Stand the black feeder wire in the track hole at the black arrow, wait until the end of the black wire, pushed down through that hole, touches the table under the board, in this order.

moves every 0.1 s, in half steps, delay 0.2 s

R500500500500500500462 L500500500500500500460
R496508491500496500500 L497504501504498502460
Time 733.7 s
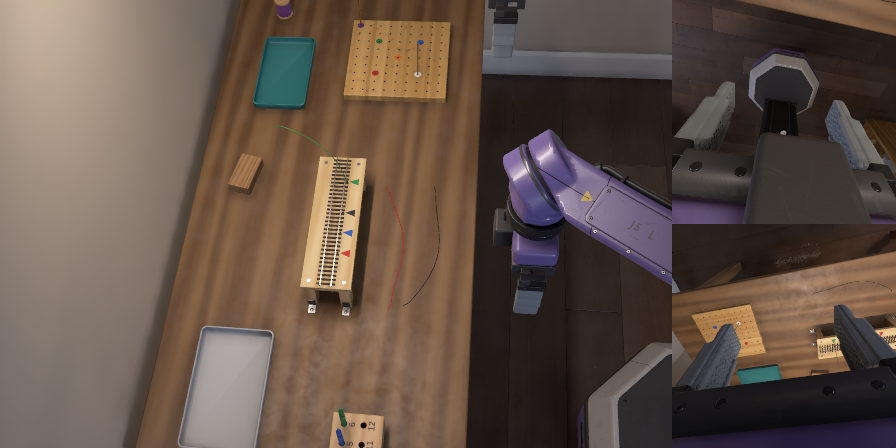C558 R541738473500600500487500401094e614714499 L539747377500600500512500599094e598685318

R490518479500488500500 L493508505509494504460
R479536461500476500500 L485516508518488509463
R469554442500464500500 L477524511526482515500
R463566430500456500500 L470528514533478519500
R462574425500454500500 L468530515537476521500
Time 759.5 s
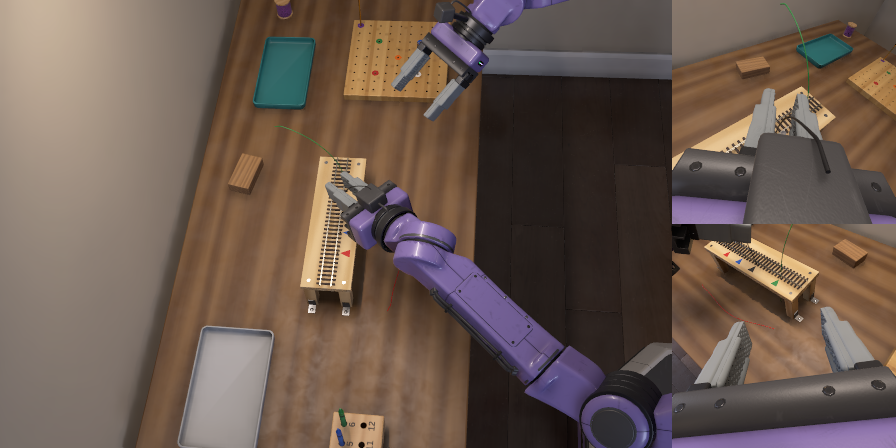C558 R507781476432553450438494578070e628750514 L476784440442530575579500561020e569779341

L558512424490500493536
L569516412482500487500
L574520407478500482500
L574522405474500480500
L574526407472500479500
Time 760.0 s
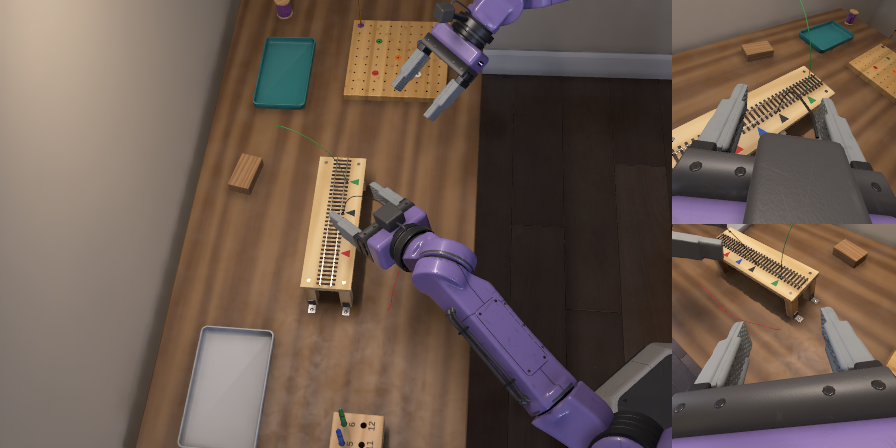C558 R507781476432553450438494578070e628750514 L484786429442535574579500562070e570787328

L565522419476502481500
L553518435481502484500
L534512459487502489500
hold
hold
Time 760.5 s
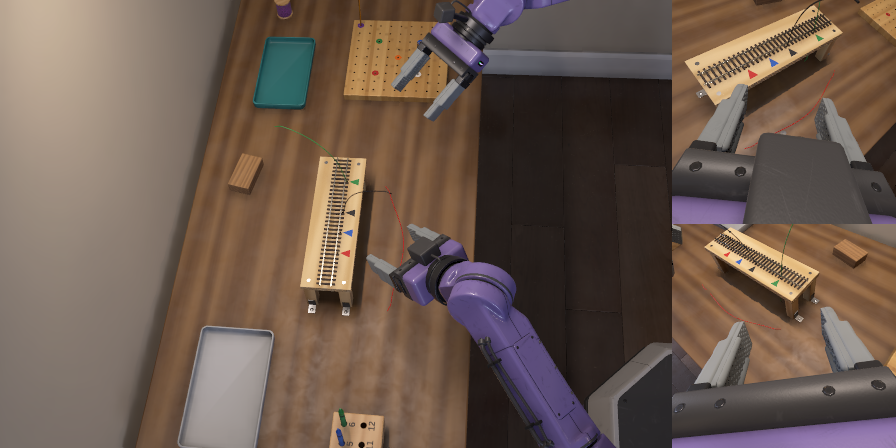C558 R507781476432553450438494578070e628750514 L497789413447552567579500562070e571787310

L501500498
hold
hold
hold
hold
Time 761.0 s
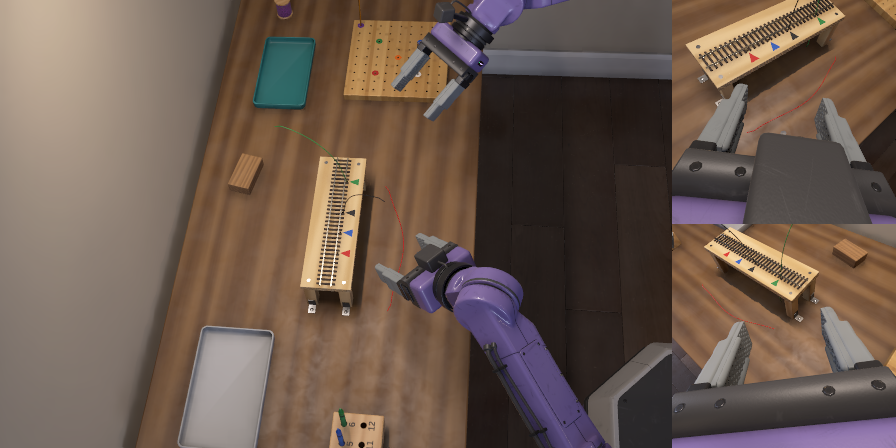C558 R507781476432553450438494578070e628750514 L500790409449556565579500561070e571786307

hold
hold
hold
hold
hold
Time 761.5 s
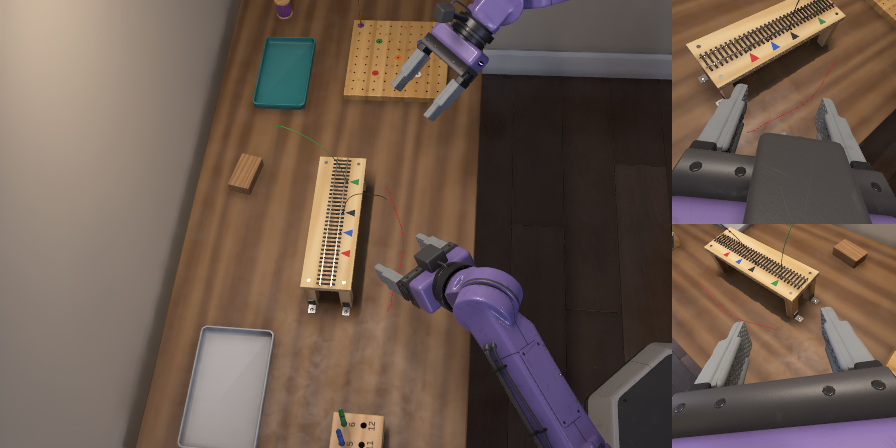C558 R507781476432553450438494578070e628750514 L500790409449557565579500561070e571786307

hold
hold
hold
hold
hold
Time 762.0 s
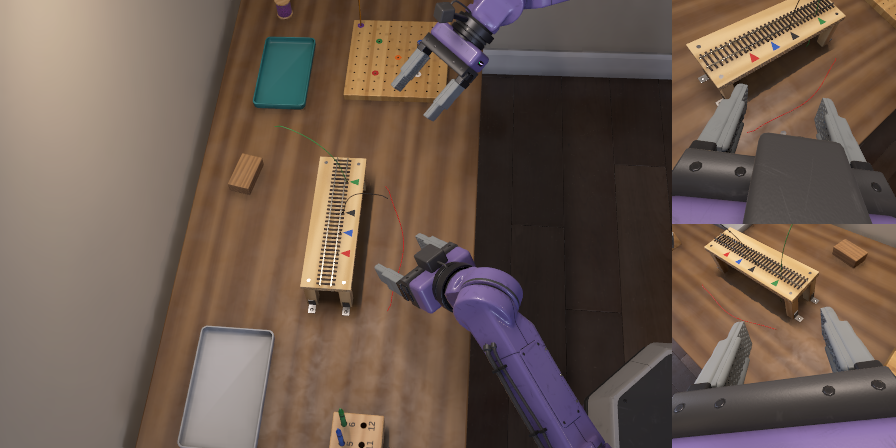C558 R507781476432553450438494578070e628750514 L500790409449557565579500561070e571786307

hold
hold
hold
hold
hold
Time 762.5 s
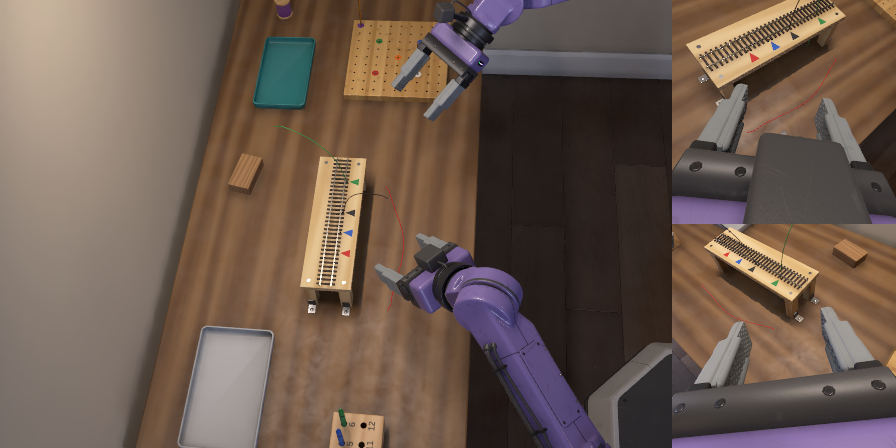C558 R507781476432553450438494578070e628750514 L500790409449557565579500561070e571786307

done
